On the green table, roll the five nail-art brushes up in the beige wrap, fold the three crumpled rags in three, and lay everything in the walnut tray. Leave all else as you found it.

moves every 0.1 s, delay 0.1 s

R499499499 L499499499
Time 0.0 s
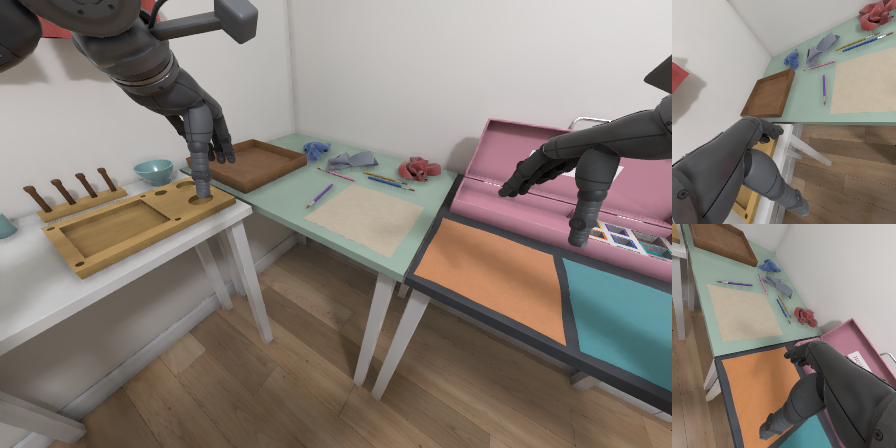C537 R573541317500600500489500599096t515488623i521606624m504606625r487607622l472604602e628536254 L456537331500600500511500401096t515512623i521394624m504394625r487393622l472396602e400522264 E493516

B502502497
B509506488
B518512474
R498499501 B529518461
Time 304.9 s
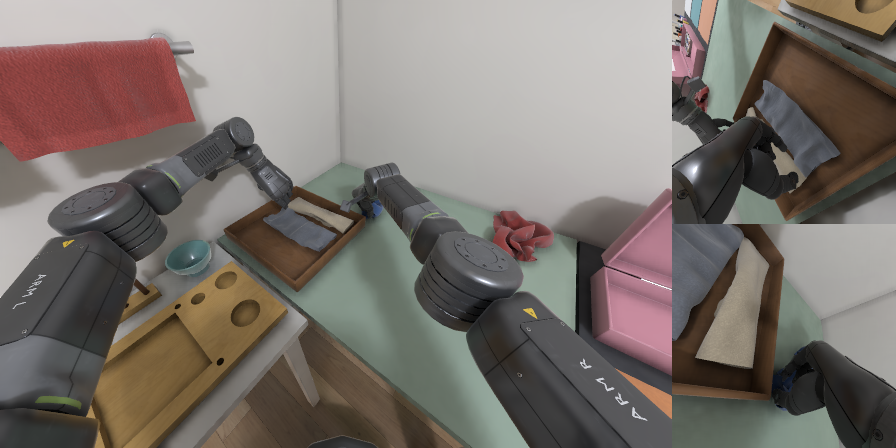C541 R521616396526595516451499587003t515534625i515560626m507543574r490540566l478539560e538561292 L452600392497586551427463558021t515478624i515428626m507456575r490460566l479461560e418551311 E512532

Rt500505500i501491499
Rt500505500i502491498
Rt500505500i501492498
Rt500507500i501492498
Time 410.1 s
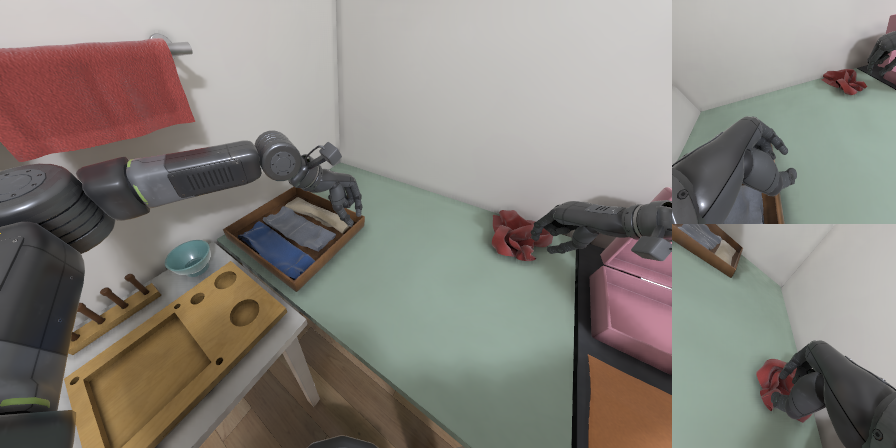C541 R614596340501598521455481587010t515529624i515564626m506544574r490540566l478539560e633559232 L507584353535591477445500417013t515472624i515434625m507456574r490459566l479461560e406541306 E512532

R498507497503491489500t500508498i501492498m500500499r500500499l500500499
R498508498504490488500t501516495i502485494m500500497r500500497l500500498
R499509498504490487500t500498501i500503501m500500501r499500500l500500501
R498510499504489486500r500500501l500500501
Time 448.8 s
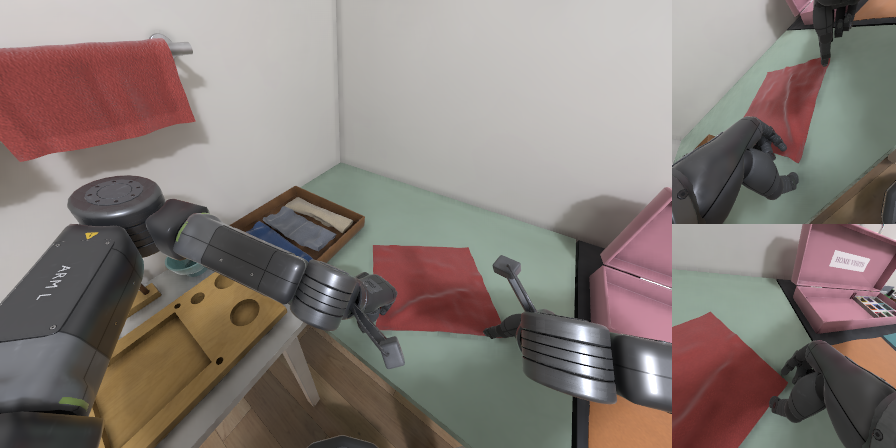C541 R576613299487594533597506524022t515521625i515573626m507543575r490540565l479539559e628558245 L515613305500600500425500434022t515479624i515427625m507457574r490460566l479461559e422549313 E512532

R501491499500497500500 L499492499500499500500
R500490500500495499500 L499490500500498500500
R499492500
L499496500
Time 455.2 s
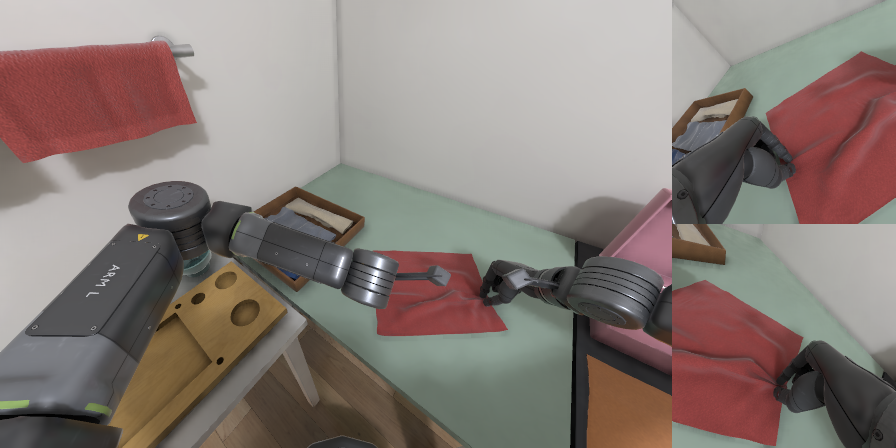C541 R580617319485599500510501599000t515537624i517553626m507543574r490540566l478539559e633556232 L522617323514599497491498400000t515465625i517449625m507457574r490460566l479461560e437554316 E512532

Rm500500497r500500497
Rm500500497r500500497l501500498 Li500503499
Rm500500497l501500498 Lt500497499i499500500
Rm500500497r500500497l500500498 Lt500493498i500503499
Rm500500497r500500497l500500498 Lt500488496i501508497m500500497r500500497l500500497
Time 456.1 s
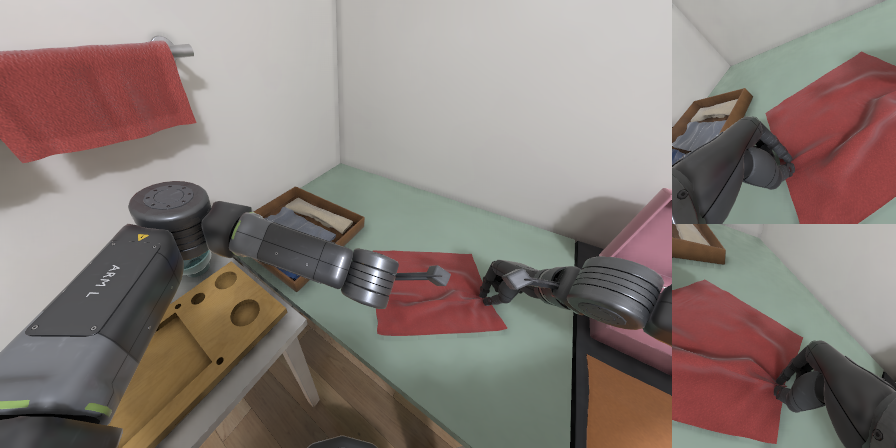C541 R580617319485599500510501599000t515538624i517552626m507543566r490540559l479540553e633556232 L522617323514599497491498400000t515464624i517449625m507456571r490460563l479461557e437554316 E512532

Rm500501498r500501499l500501499 Lm500500497r500500497l500500498
Rm500501499 Lm500500497r500500497l500500498
Rm500501499r500501499l500501499 Lm500500497l500500498
Rr499501499 L499499499t501491497i501507497m500500499
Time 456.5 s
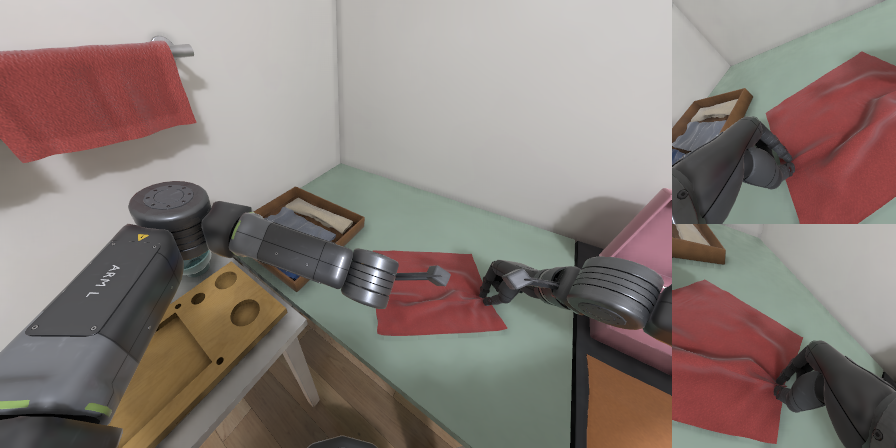C541 R580617319485599500510501599000t515538624i517552626m507544563r490541557l478541552e633556232 L522617323514599497491498400000t515464624i517449625m507456567r490460560l479460554e437554316 E512532

L499495499t500500499i499495500m500500503r500500502l500500502
Rr500502499 L499493498t500512500i498482501m500500506r500500504l500501506
L499494497t500516500i498479500m500500507r500501504l500501505
L499496497501500500500t500515501i499483500r500500502l500501504
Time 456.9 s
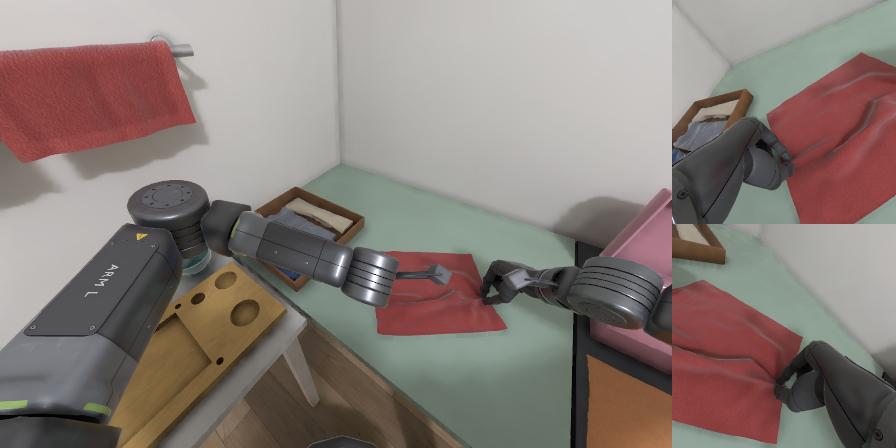C541 R580617319485599500510501599000t515538624i517552626m507545563r490543556l478542551e633556232 L522615323513599496491498400006t515469624i516439626m507457570r491460562l479461557e437553316 E512532

L499498497t500507500r500500502
L499498497501501500500m499500501
L498498496r500500502
L498498496501500500500m500500501
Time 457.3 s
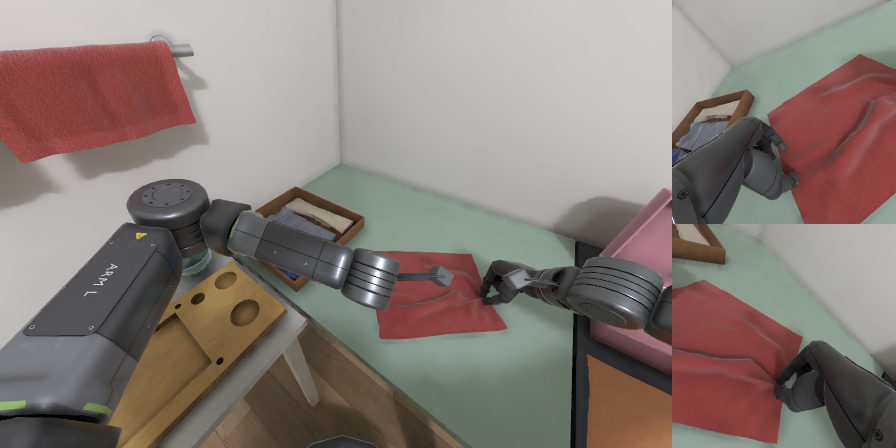C541 R580617319485599500510501599000t515538624i517552626m507545563r490543556l478542551e633556232 L522615322513599497490499400022t515479624i515427625m506457574r491461564l478461559e437552316 E512532

hold
L499499497502500500500r499499501
L499500498
L499501498
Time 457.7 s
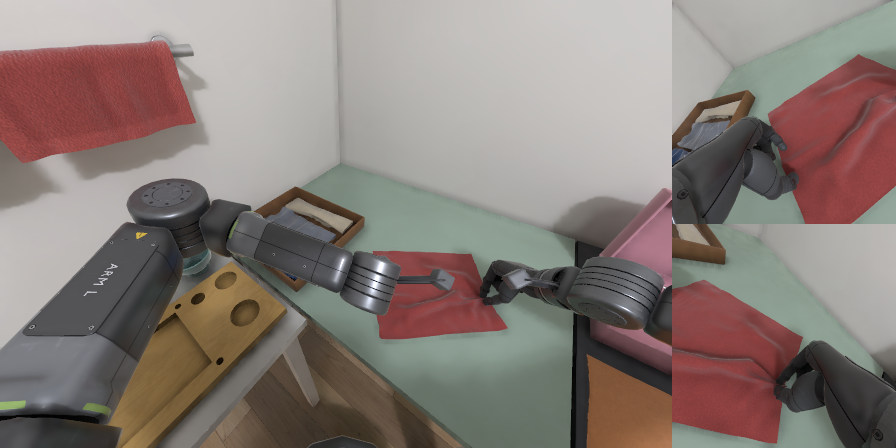C541 R580617319485599500510501599000t515538624i517552626m507545563r490543556l478542551e633556232 L522615321513599499491500400022t515479624i515427625m506457574r490461565l478461559e437552316 E512532

hold
L499501500
hold
hold
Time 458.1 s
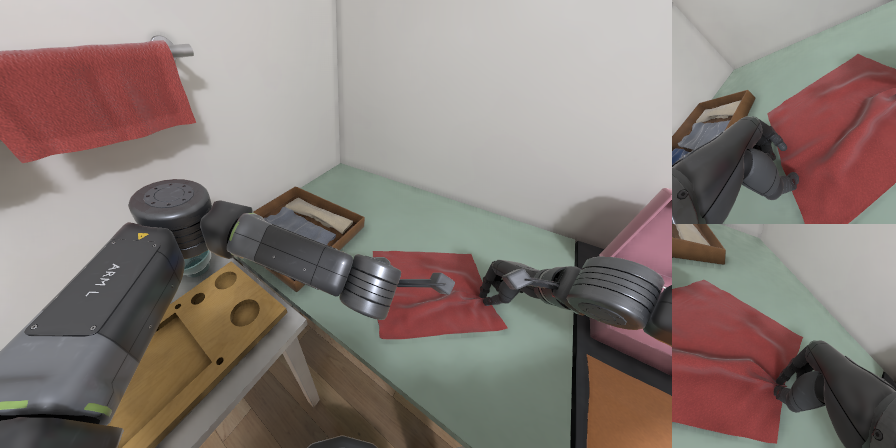C541 R580617319485599500510501599000t515538624i517552626m507545563r490543556l478542551e633556232 L522615321513599499491501400022t515479624i515427625m506457574r490460566l478461559e437553316 E512532

hold
L499501499
L499503499
L499504499
L499503500
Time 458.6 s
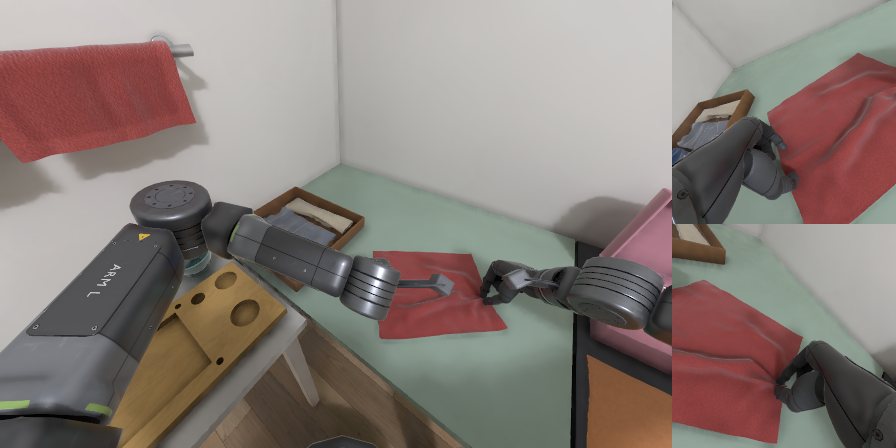C541 R580617319485599500510501599000t515538624i517552626m507545563r490543556l478542551e633556232 L522616321513599499491501400022t515479624i515427625m506457574r490460566l478461559e437553316 E512532

hold
L499501499
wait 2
Lt500496500i500504500
hold
Li500504500
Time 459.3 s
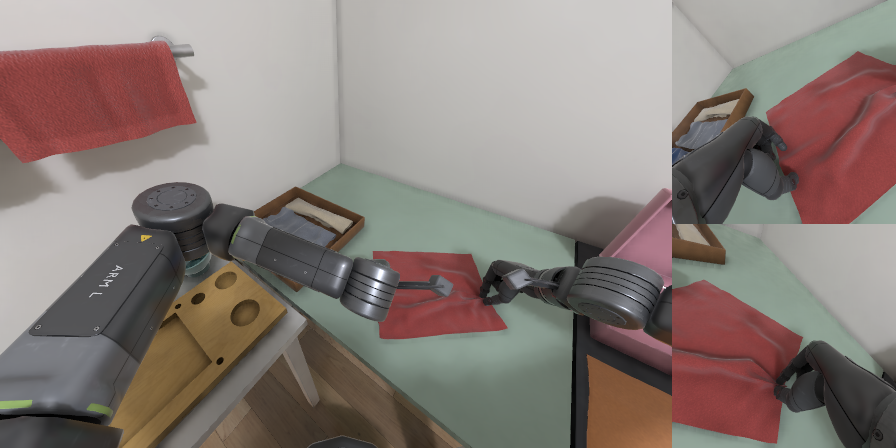C541 R580617319485599500510501599000t515538624i517553626m507545563r490543556l478542551e633556232 L522617321513599499491501400022t515479624i515428625m506457574r490460566l478461559e437554316 E512532

L499501500t500496500i500504500
Li500504500
Lt500496500i500504500
Lt500496500i500504500
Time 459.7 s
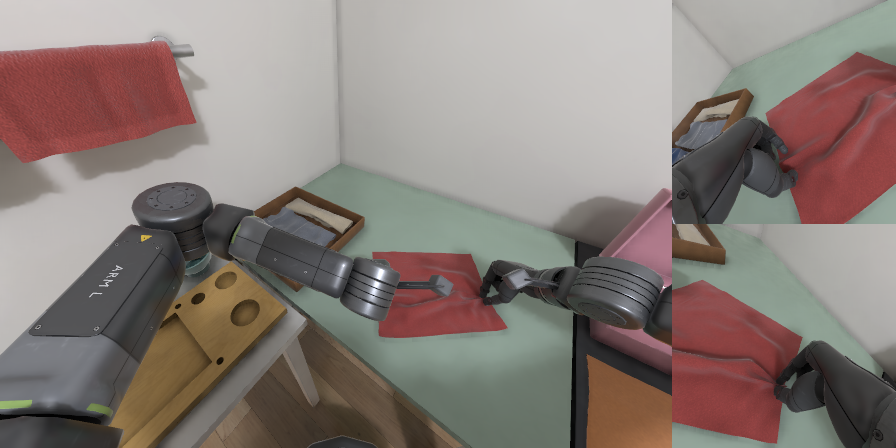C541 R580617319485599500510501599000t515538624i517553626m507545563r490543556l478542551e633556232 L522617321513599499491500400015t515475624i516433625m507457574r490460566l478461559e437554316 E512532

Li500505500
Lt500496500i500505500
Lt499496500i500505500
Lt499496500i500505500
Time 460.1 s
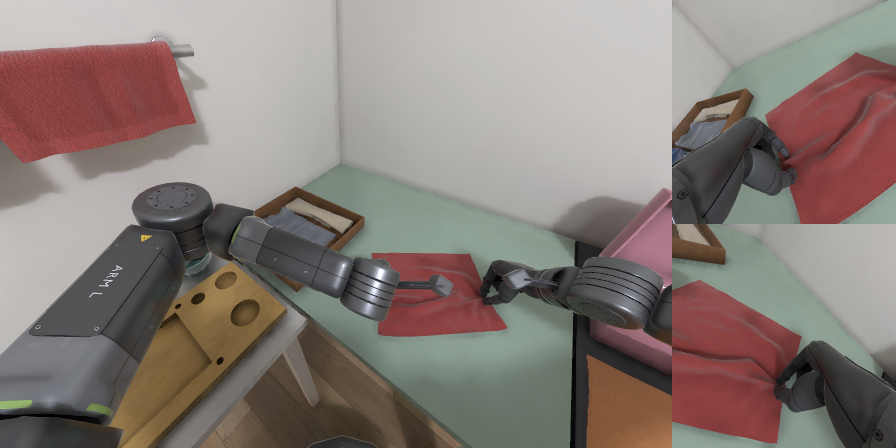C541 R580617319485599500510501599000t515538624i517553626m507545563r490543556l478542551e633556232 L522617321513599499491501400009t516472624i516439626m507457574r490460566l478461559e437554316 E512532

Lt499495500i500505500
Li501506500
Lt500495500i501506500
Lt500495500i501506500
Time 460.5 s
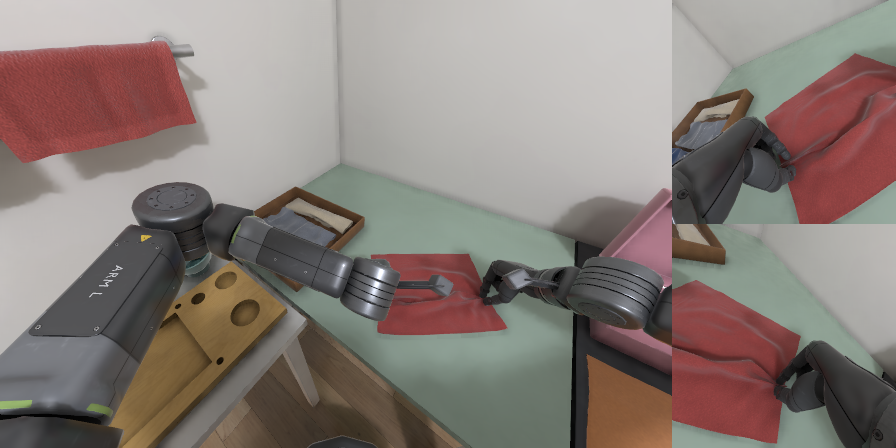C541 R580617319485599500510501599000t515538624i517553626m507545563r490543556l478542551e633556232 L522617321513599499491501400003t515468625i516445626m507457574r490460566l478461559e437554316 E512532

Lt500494500i501507499
Lt500494500i501507498
Lt500493499
Lt500495498i500503499
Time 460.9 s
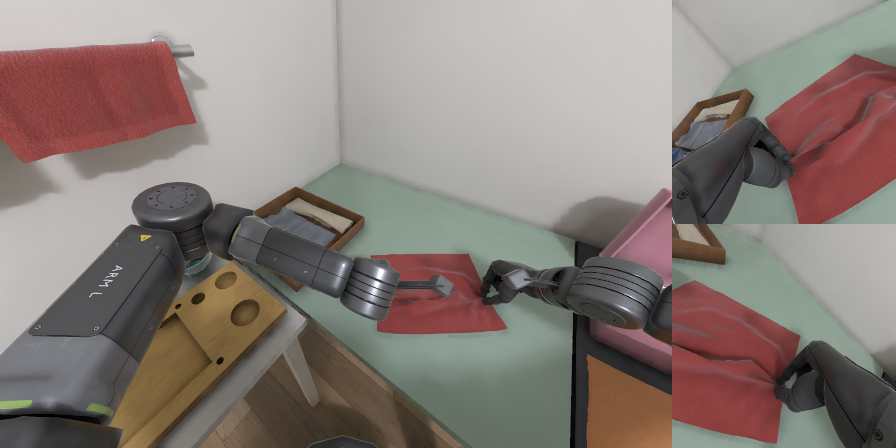C541 R580617319485599500510501599000t515538624i517553626m507545563r490543556l478542551e633556232 L522617321514599499491501400000t515465625i517449625m506457574r490460566l478461559e437554316 E512532

Lt500490497i501508497m500500498r500500499l501500499
Lt501486495i502513495m500500497r500500497l501500497
Lm500500497
Lm500500497r500500497
Lm500500497r500500497l501499497
Lm500500497
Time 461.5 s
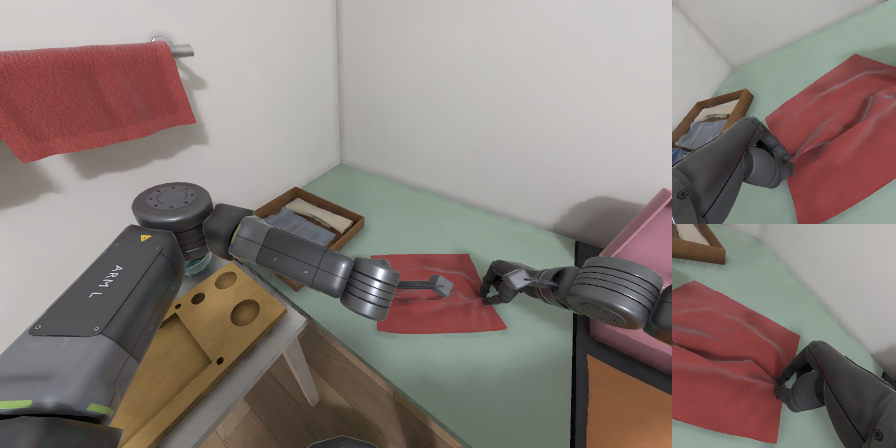C541 R580617319485599500510501599000t515538624i517553626m507545563r490543556l478542551e633556232 L522617321513599499491501400000t515464625i517450625m507456570r490460562l479461556e437554316 E512532

Lm500500497r500500497
Lm500500497r500499497l500500498
Lm500500497l500500498
Lm500500497r500499498
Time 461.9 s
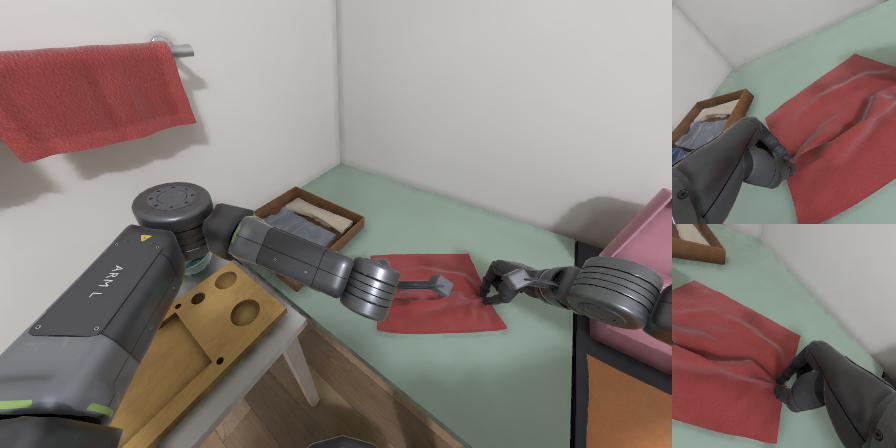C541 R580617319485599500510501599000t515538624i517553626m507545563r490543556l478542551e633556232 L522617321513599499491501400000t515464625i517450625m507456567r490460559l479460553e437554316 E512532

Lm500500497r500499498l500499498
Lm500499498
Lr500499499
Lm500499499r500499499l500499499
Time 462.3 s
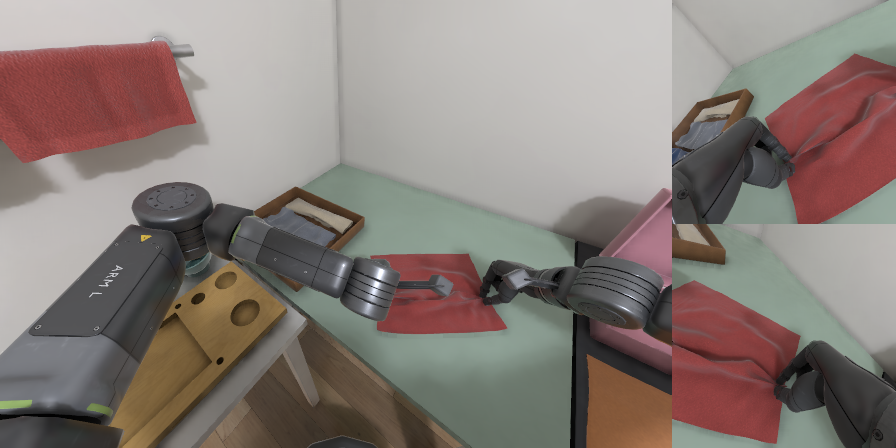C541 R580617319485599500510501599000t515538624i517553626m507545563r490543556l478542551e633556232 L522617321513599499491501400000t515464625i517450625m507455563r490457556l478458551e437554316 E512532

Lr500498499
Ll500499500
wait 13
R498498499t502517494i502483493r499500501 L499498500t501481493i503517492m500500501
R498495499t502521492i503479491 L499495500t502476491i504522490e500494500
R498491500i502479490 L499491501e500492500
R499487500t502522491i501479490r500500499e500493500 L499487500500500499500m500500499e499491500
R499482499501500499500 L499483501501500499500t502475490i504522489
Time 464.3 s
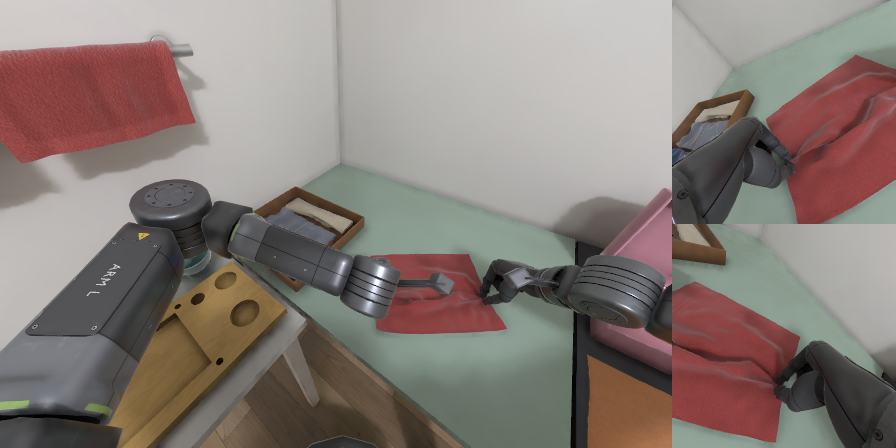C541 R579615319485599500510502599000t514538624i518552626m507545563r490543556l478542551e633556232 L522615321513599499491500400000t516464625i517450625m507455563r490457556l478458551e437552316 E512532

R499477498503500499500 L499478502502501499500
R498472499504501499500 L499472504503501500500
R498470499504501500500 L499469504503501500500
R498467499503501500500 L499467505503501500500e497480497
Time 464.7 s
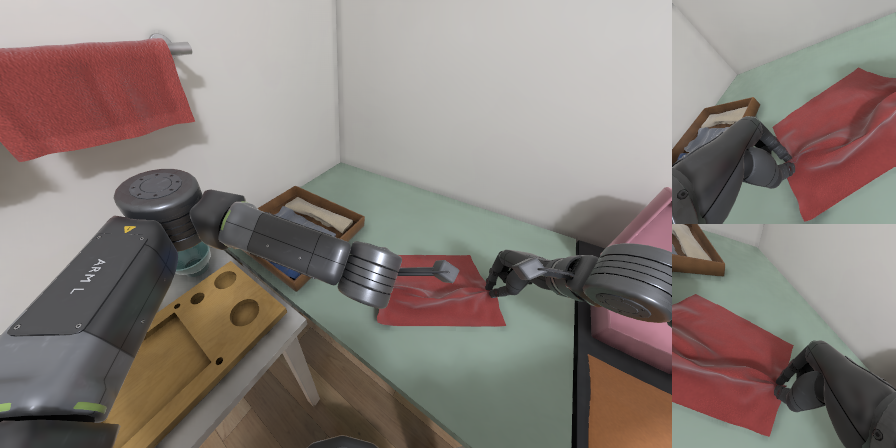C541 R579607318486599503510498599000t514538624i517552626m507545563r490543556l478542551e633553230 L522607322514599501490503401000t515464625i517450625m507455562r490457556l478458551e436548316 E512532

R498465499503501500500 L499466505503501500500e496479497
R498464499504501499500 L499465505504501499500e497479496
R498466499504501499500 L498466505503501499500
R498466499504501499500 L499466505503501499500
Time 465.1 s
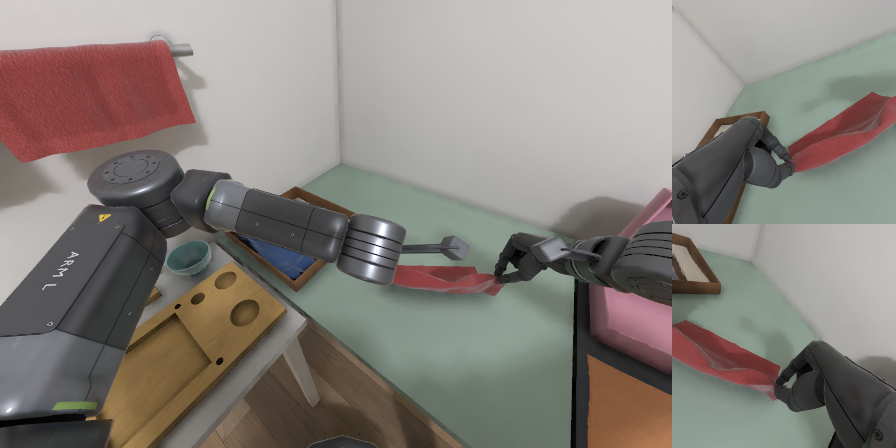C541 R579594319486599508512493599000t514538624i517552626m507545563r490543556l478542551e633550229 L522594324514599505489507401000t515464625i517450625m507455562r490457556l478458551e435540315 E512532

R498469499503501499500 L499469504503501500500
R499472499503501500500 L499472503503501500500
R499475500504501500500 L499475502503501500500
R499479500504501500500 L498479501503501499500
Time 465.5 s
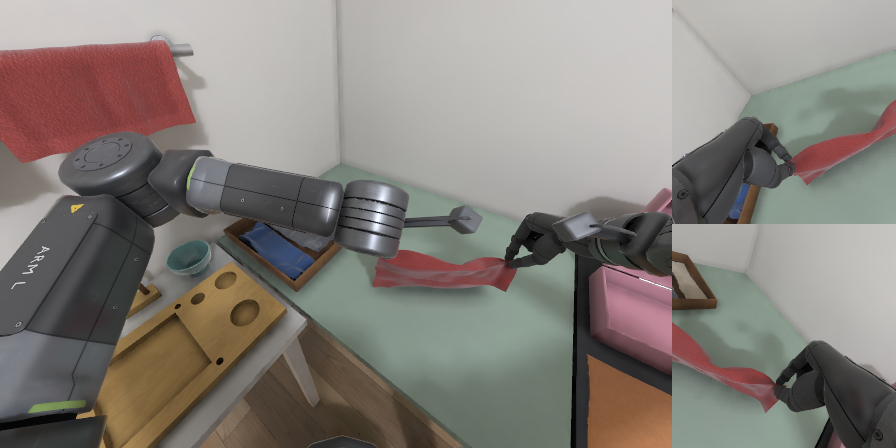C541 R579582319487598513513489598000t514538624i517552626m507545563r490543556l478542551e633547228 L522582327515598509487511401000t515464625i517450625m507455562r490457556l478458551e433534313 E512532

R498484500504501499500 L499485500504501499500
R498489500504501499500 L498489500504501499500
R499492499 L499493499
R499496499502500500500 L499496499502500500500e499495499
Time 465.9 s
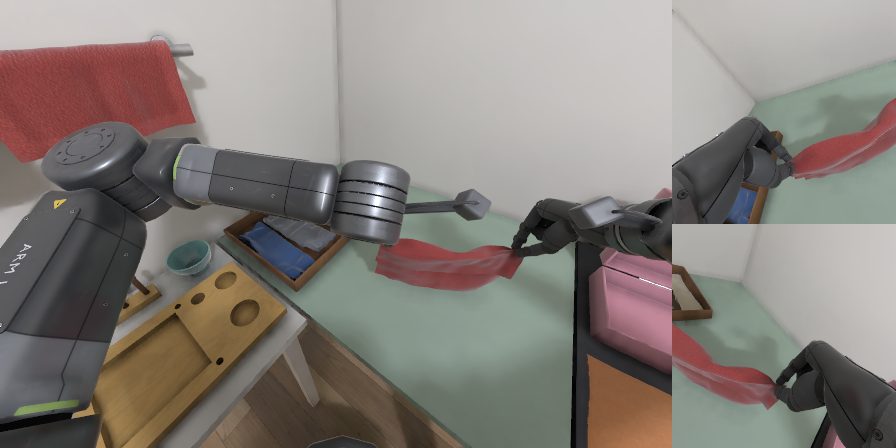C541 R579576319488597519514483597000t514538624i517552626m507545563r490543556l478542551e633546228 L522576327516598514486516402000t515464625i517450625m507455562r490457556l478458551e432532312 E512532

L499498499501500500500
hold
hold
hold
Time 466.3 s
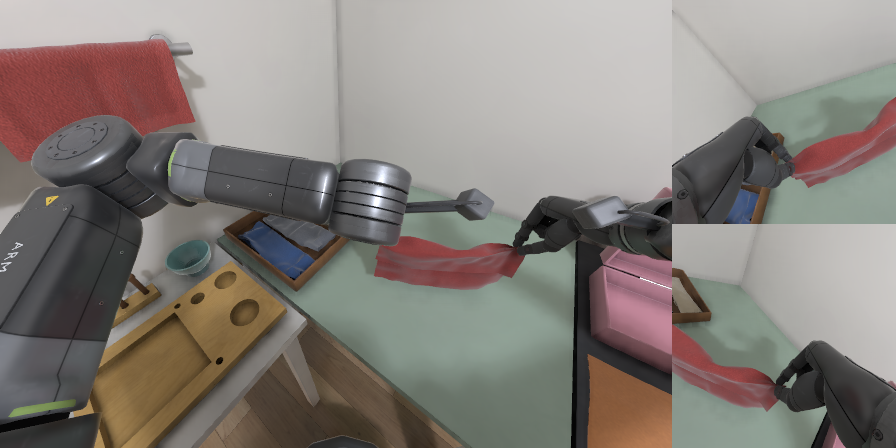C541 R579575319488597520514481597000t514538624i517552626m507545563r490543556l478542551e633546227 L522575327516598515486517403000t515464625i517450625m507455562r490457556l478458551e432530312 E512532

hold
hold
hold
hold
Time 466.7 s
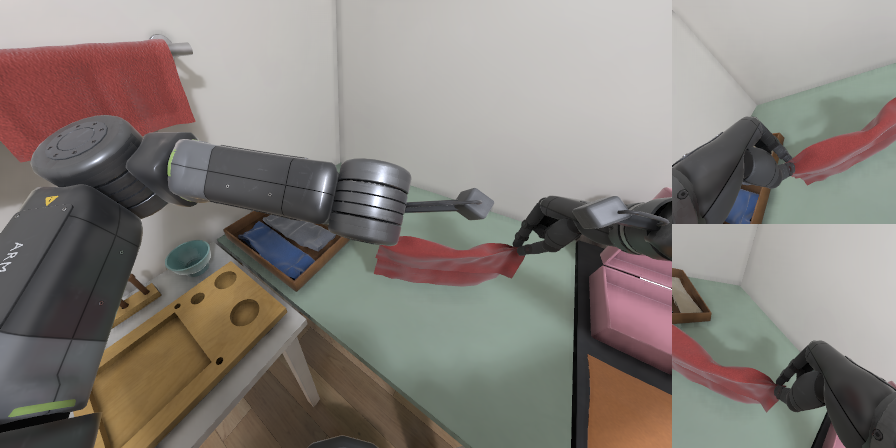C541 R579575319488597520514481597000t514538624i517552626m507545563r490543556l478542551e634546227 L522575327516598515486517403000t515464625i517450625m507455562r490457556l478458551e432530312 E512532

hold
hold
hold
hold
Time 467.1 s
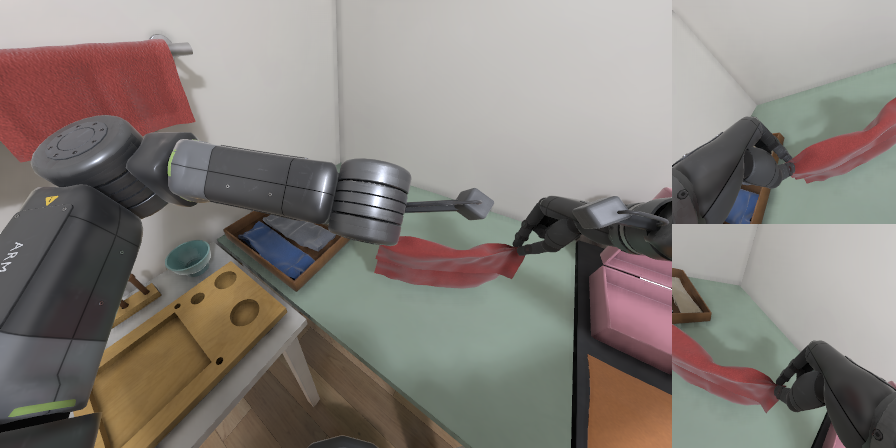C541 R579575319488597520514481597000t514538624i517552626m507545563r490543556l478542551e634546227 L522575327516598515486517403000t515464625i517450625m507455562r490457556l478458551e432530312 E512532

hold
hold
hold
hold
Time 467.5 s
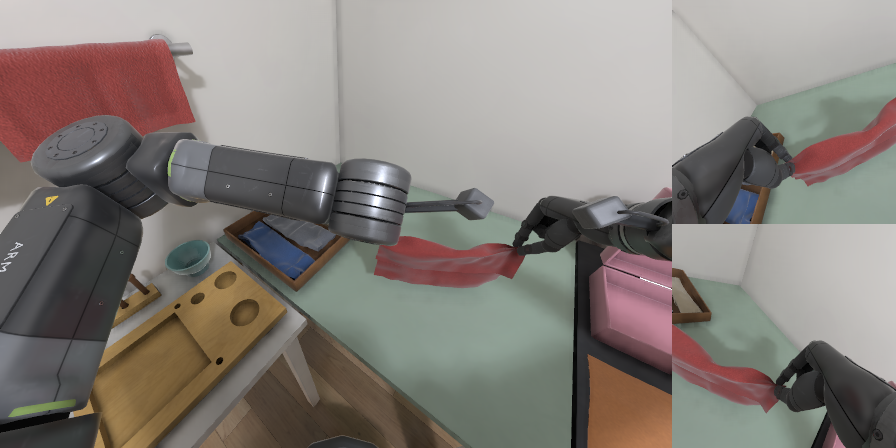C541 R579575319488597520514481597000t514538624i517552626m507545563r490543556l478542551e634546227 L522575327516598515486517403000t515464625i517450625m507455562r490457556l478458551e432530312 E512532

hold
hold
hold
R499499501502500500500e500496498 L499500502502500500500
R499499503504500499500e500498498 L500500504503500499500
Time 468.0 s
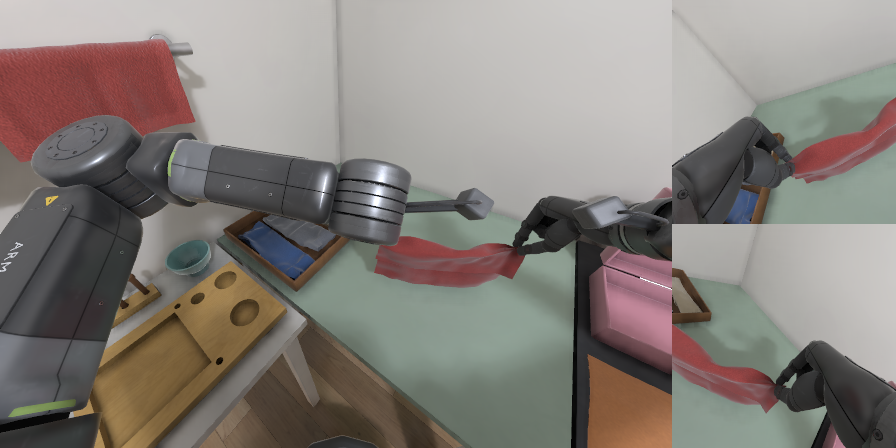C541 R579575319488597521514481597000t514538624i517552626m507545563r490543556l478542551e634546227 L522575327516598515486518403000t515464625i517450625m507455562r490457556l478458551e432530312 E512532

R500501508504500499500 L501502508504500499500
R500504512504500499500 L501505513505500499500
R501508517504500499500 L501508517505500500500
R502509519505500499500 L501509519504500500500
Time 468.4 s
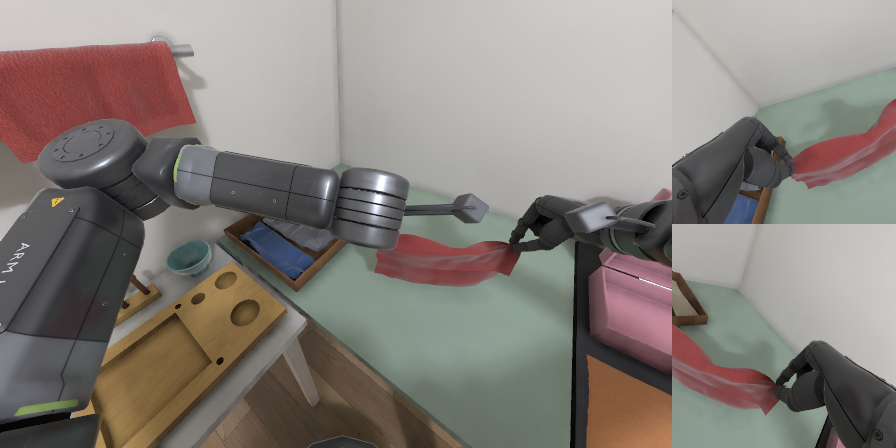C541 R579577323489596526514476596000t514538624i517552626m507545563r490543556l478542551e633547229 L522577332517596521486523404000t515464625i517450625m507455562r490457556l478458551e432532313 E512532

R502510521505500499500 L502509520504500500500
R502510522505500500500 L502510522505500499500
R502511522504500500500 L503511522505500499500e503507502
R503511523504500499500 L502512523505500499500
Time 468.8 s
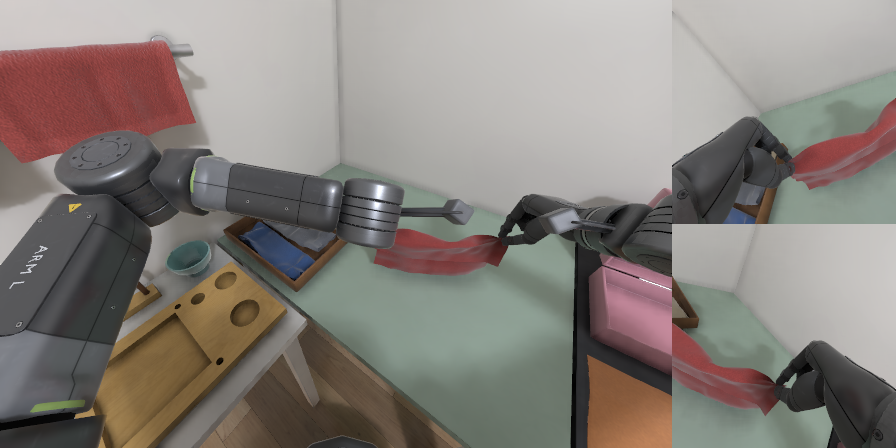C541 R580581332489594531514470594000t514538624i517552626m507545563r490543556l478542551e632549233 L524581340517595526486529405000t515464625i517450625m507455562r490457556l478458551e433536313 E512532

R503512522505500499500 L503512522505500499500
R503514522505501499500 L502514522504500499500
R502515521505501499500 L502515521504500499500
R501514520505500499500 L502515519505500500500
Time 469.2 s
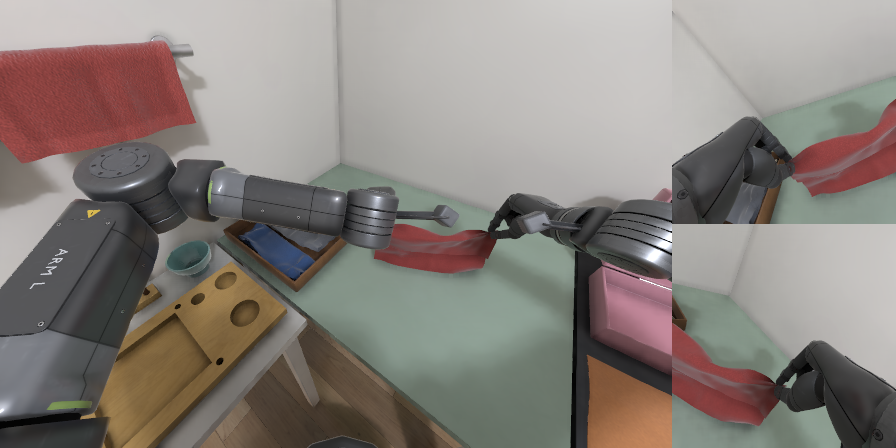C541 R582586341490592537514465592000t514538624i517552626m507545563r490543556l478542551e631552238 L525586350518593532486534407000t515464625i517450625m507455562r490457556l478458551e434540314 E512532

R501515517505500499500e497506510 L502516517505500500500
R502515515505500499500 L501515515505499499500
R501514512505500499500 L500514513505499499500
R500512509504500500500 L500512509505500499500e504507501
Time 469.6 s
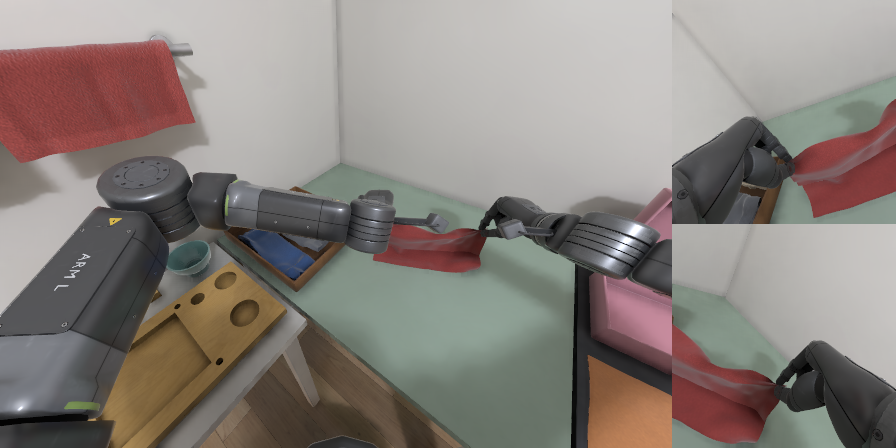C541 R583592348491590542514459590000t514538624i517552626m507545563r490543556l478542551e630554241 L526592356518591537487539409000t515464625i517450625m507455562r490457556l478458551e435544315 E512532

R500508506504500500500 L500509506504500499500e503505501
R500505503504500499500 L500505503504500499500
R499502501503500499500
L499500500
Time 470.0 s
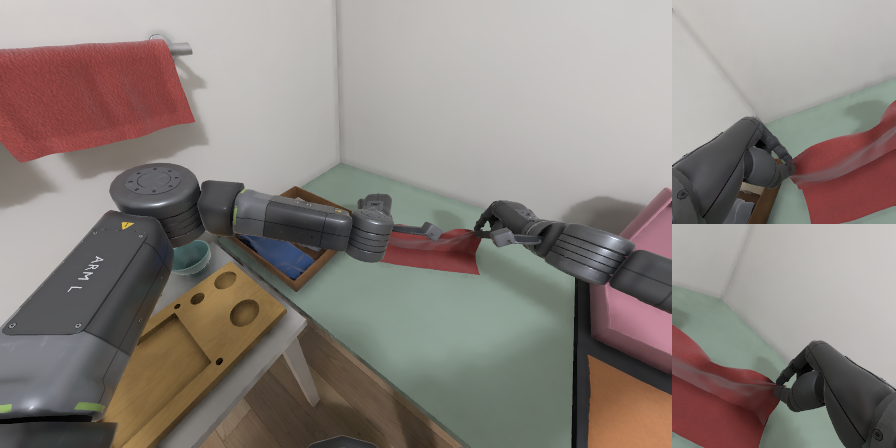C541 R583596351492588547513454588000t514538624i517552626m507545563r490543556l478542551e630557242 L526596359519589542487545412000t515464625i517450625m507455562r490457556l478458551e436547315 E512532

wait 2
L499499499
hold
R500500501501500500500 L500500501502500500500
R501501505503500500500 L500502505504500500500
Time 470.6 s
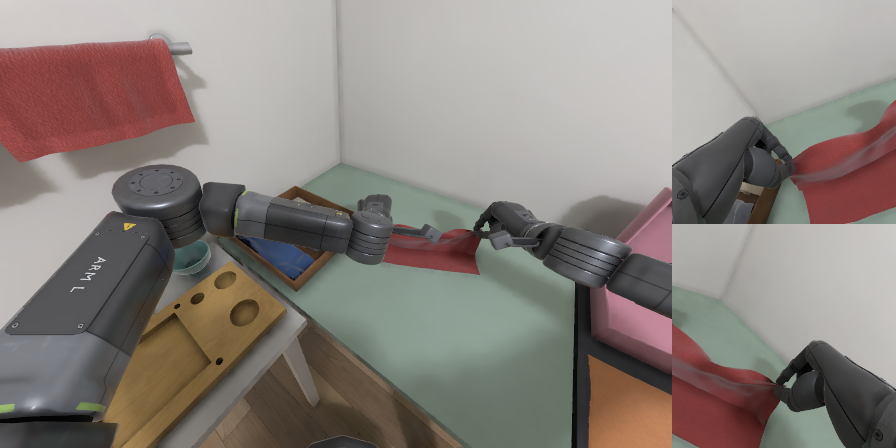C541 R583596351492587548513453588000t514538624i517552626m507545563r490543556l478542551e629558242 L526596359519588543487545412000t515464625i517450625m507455562r490457556l478458551e436547315 E512532

R501503508505500499500 L501505508506499501500
R501505509506500499500 L501507511507499501500
R500506509506500499500 L501508511507499501500
R500507507506500499500 L500509509507499500500
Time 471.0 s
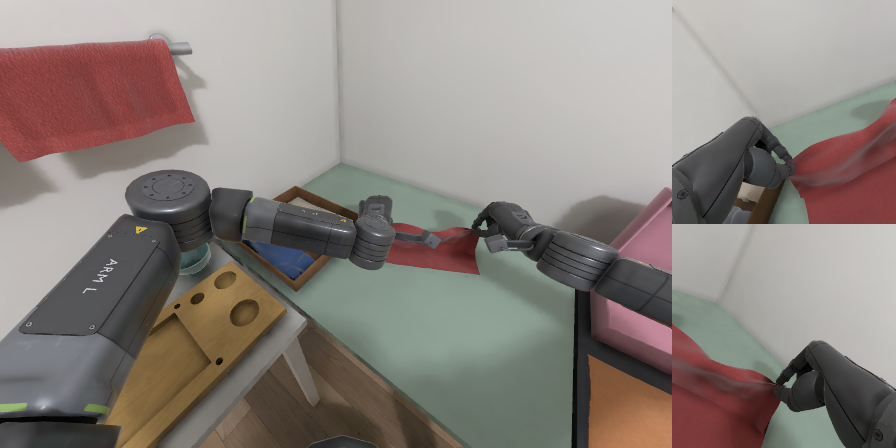C541 R584598355492584554513447584000t514538624i517552626m507545563r490543556l478542551e629561243 L527599364517585551487553416000t515464625i517450625m507455562r490457556l478458551e439550316 E512532

R500506504506500499500 L500508504507499500500
R499506500506500499500 L499507500508499500500
R498504496505500499500 L499505496506499500500
R497503492 L499503493504499500500e504502500
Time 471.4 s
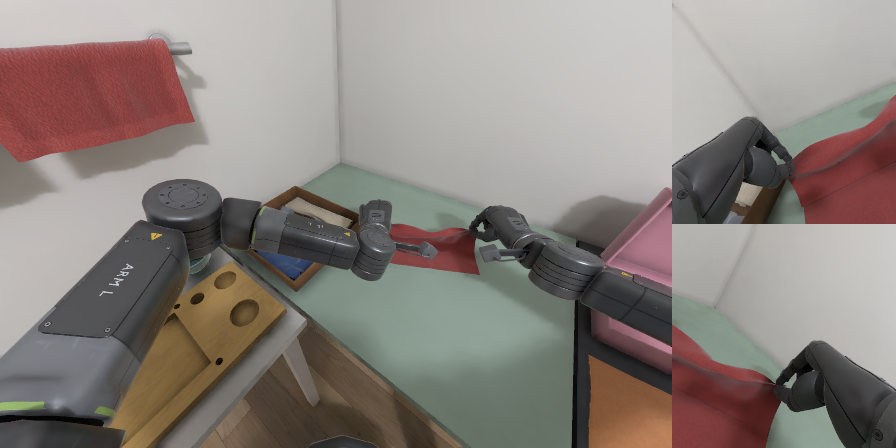C541 R584601356493580559512441580000t514538624i517552626m507545563r490543556l478542551e628565243 L527602365516580558488560421000t515464625i517450625m507455562r490457556l478458551e440553316 E512532

R498501489 L498501490
R497501486 L497501487
R497502484 L497502486
R497503483 L497503486
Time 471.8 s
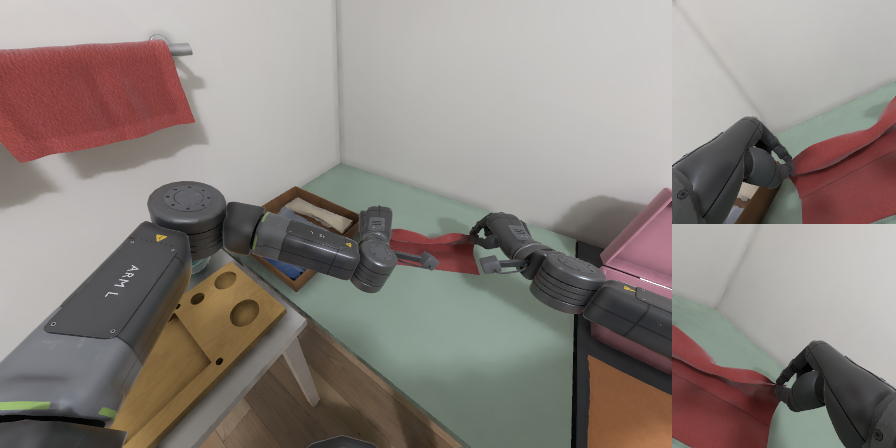C541 R583602351494579561512440579000t514538624i517552626m507545563r490543556l478542551e630567239 L527603361516579560489562422000t515464625i517450625m507455562r490457556l478458551e441554316 E512532

R497504486 L497503489
hold
hold
L499499499
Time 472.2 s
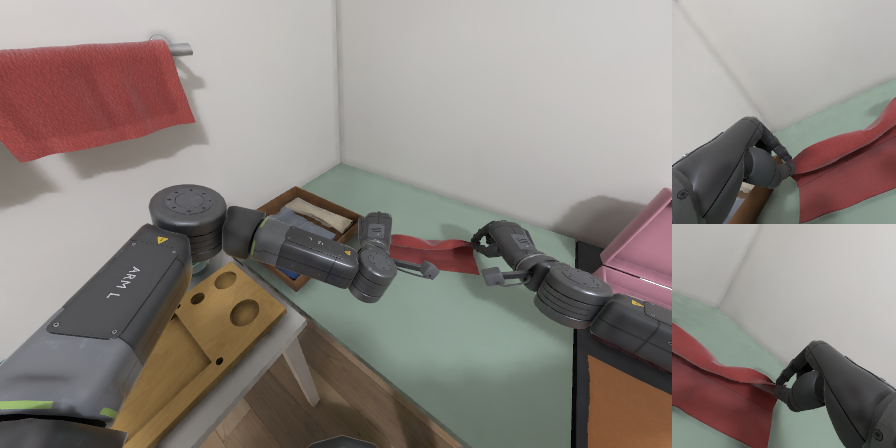C541 R583604348494579561512440579000t514538624i517552626m507545563r490543556l478542551e630568237 L526604358515579560489561422000t515464625i517450625m507455562r490457556l478458551e441555316 E512532

hold
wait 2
R500496502497500500500 L500495502497500500500
R500493505495500501500 L500491504494500501500e498489500
R500488509493500501500e498484512 L500487508491500501500e497485500
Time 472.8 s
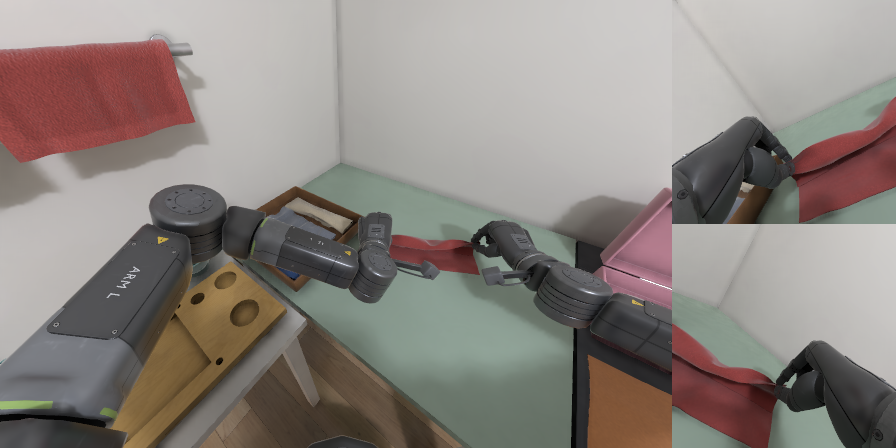C541 R583603348494580560512441580000t514538624i517552626m507545563r490543556l478542551e630567237 L526604358515579559489560421000t515464625i517450625m507455562r490457556l478458551e441555316 E512532

R500487510492500501500e497482513 L500487508491501501500e496486500
R501487511492500501500e497483514 L500487509491501500500e496488499
R501490510492500501500e496485513 L500488507491500500500
R500492507493500501500 L500491505491500501500
